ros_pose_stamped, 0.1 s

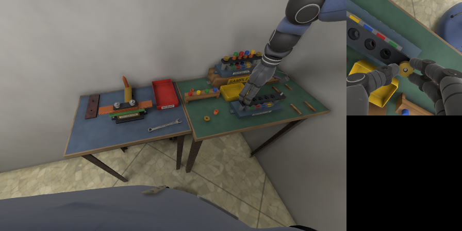R 641 -206 108, 0 -1 -100, -85 53 0, 16, tips 0 -21 176, 15 18 177, -15 18 177. Base. Camera 127 14 555, 57 16 -80, 27 -96 -1
pose: {position: {x: 0.6414, y: -0.2065, z: 0.1078}, orientation: {x: 0.487, y: -0.873, z: 0.004, w: 0.002}}
gripper: {position: 0.0164}
thumb: {thumb_x: 0.0000, thumb_y: -0.0205, thumb_z: 0.1764}
index: {index_x: 0.0152, index_y: 0.0183, index_z: 0.1774}
middle: {middle_x: -0.0152, middle_y: 0.0183, middle_z: 0.1775}
base: {forward: 0.0000, left: 0.0000, turn_left: 0.000}

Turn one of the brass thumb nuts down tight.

pose: {position: {x: 0.6395, y: -0.2052, z: 0.1076}, orientation: {x: 0.303, y: -0.953, z: 0.003, w: 0.003}}
gripper: {position: 0.0017}
thumb: {thumb_x: 0.0000, thumb_y: -0.0076, thumb_z: 0.1718}
index: {index_x: 0.0152, index_y: 0.0102, index_z: 0.1745}
middle: {middle_x: -0.0152, middle_y: 0.0094, middle_z: 0.1749}
